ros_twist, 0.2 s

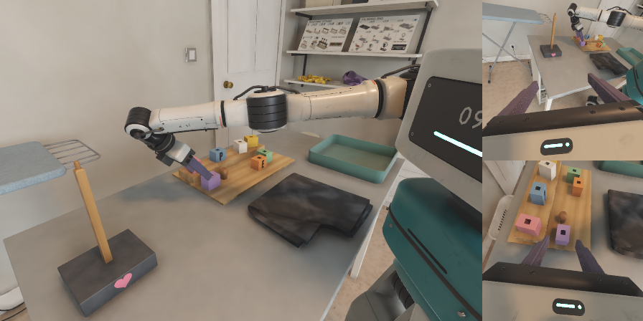R 547 -409 885, -41 -49 -77, -77 64 0, 68. L 420 324 1051, 29 -82 -50, -80 -49 33, 128. Base. Camera 404 257 1254, 1 -90 -44, -100 -2 2

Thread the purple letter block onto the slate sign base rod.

right_twist: {linear: {x: -0.005, y: -0.007, z: -0.013}, angular: {x: 0.00, y: 0.00, z: 0.00}}
right_gripper: {position: 0.068}
left_twist: {linear: {x: 0.000, y: 0.000, z: 0.000}, angular: {x: 0.00, y: 0.00, z: 0.00}}
left_gripper: {position: 0.128}
cmd_vel: {linear: {x: 0.000, y: 0.000}, angular: {z: 0.00}}
